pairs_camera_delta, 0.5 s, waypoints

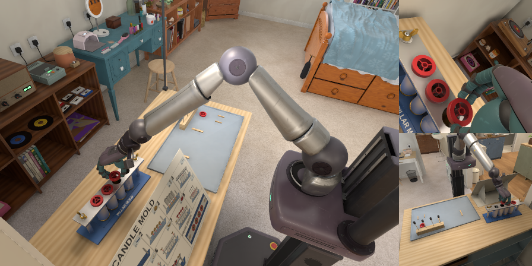R -311 151 854, -8 71 69, -99 -1 -10, 36, tips 15 20 124, 24 71 126, 7 71 125, -10 43 56, -22 42 51. Base. Camera 891, 8 -71 -70

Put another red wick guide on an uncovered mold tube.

position x=-1 y=+12 z=+13 rotation rx=+0.0 ry=+0.0 rz=+0.1 grip=-15 thumb thumb_x=+1 thumb_y=+8 thumb_z=-1 index index_x=+0 index_y=-5 index_z=-1 middle middle_x=+0 middle_y=-2 middle_z=+0 ring ring_x=+0 ring_y=-1 ring_z=+0 little little_x=+0 little_y=+0 little_z=+0 | base forward=+0 left=+0 turn_left=+0.0
